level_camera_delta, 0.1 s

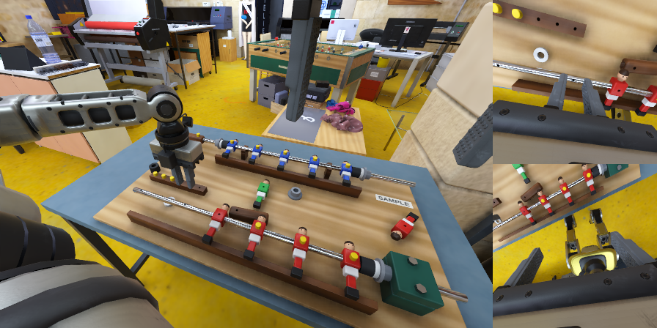R 96 67 134, 0 100 0, 84 0 -54, 110. L -161 352 361, 0 100 -3, 94 -1 -35, 26. Base. Head 33 39. Camera 484, 0 63 78, 100 0 0

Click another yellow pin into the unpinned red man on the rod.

R500500500 L466508540501500501500 B500500500 E500499
